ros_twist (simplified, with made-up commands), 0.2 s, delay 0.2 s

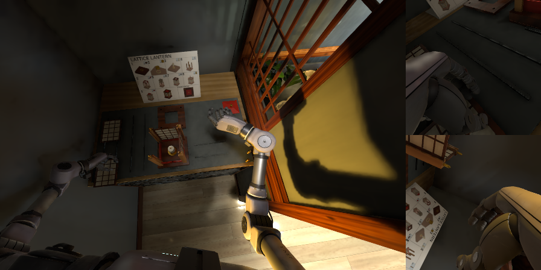R 540 -21 353, 91 36 -22, -34 93 11, 50, tips 15 14 124, 23 79 125, 5 79 125, -11 40 66, -27 38 60. L 278 539 60, -15 -26 -95, -99 11 12, 31, tips 15 -24 124, 23 -70 125, 5 -70 125, -11 -40 66, -27 -38 59. Base. Camera 215 7 879, 36 5 -93, 13 -99 0

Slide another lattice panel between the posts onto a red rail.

right_twist: {linear: {x: 0.000, y: 0.000, z: 0.000}, angular: {x: 0.00, y: 0.00, z: 0.00}}
right_gripper: {position: 0.050}
right_thumb: {thumb_x: 0.000, thumb_y: 0.000, thumb_z: 0.000}
right_index: {index_x: 0.000, index_y: 0.000, index_z: 0.000}
right_middle: {middle_x: 0.000, middle_y: 0.000, middle_z: 0.000}
right_ring: {ring_x: 0.000, ring_y: 0.000, ring_z: 0.000}
right_little: {little_x: 0.000, little_y: 0.000, little_z: 0.000}
left_twist: {linear: {x: -0.108, y: -0.034, z: 0.003}, angular: {x: -0.64, y: -0.91, z: 0.66}}
left_gripper: {position: 0.031}
left_thumb: {thumb_x: 0.000, thumb_y: 0.000, thumb_z: 0.000}
left_index: {index_x: 0.000, index_y: 0.000, index_z: 0.000}
left_middle: {middle_x: 0.000, middle_y: 0.000, middle_z: 0.000}
left_ring: {ring_x: 0.000, ring_y: 0.000, ring_z: 0.000}
left_little: {little_x: 0.000, little_y: 0.000, little_z: 0.000}
cmd_vel: {linear: {x: 0.000, y: 0.000}, angular: {z: 0.00}}
